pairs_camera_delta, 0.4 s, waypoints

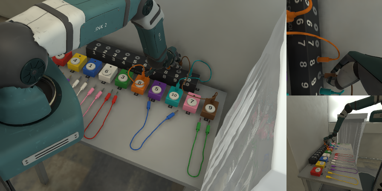R 159 -135 1250, 58 43 69, 0 -85 53, 3, tips 17 35 124, 16 60 125, 7 45 63. Base. Camera 1653, 9 -66 -75

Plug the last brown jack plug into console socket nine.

position x=-1 y=+6 z=+5 rotation rx=-0.4 ry=-0.1 rz=-0.1 grip=-3 thumb thumb_x=+3 thumb_y=+17 thumb_z=-6 index index_x=+3 index_y=-18 index_z=-7 middle middle_x=+0 middle_y=+0 middle_z=+0
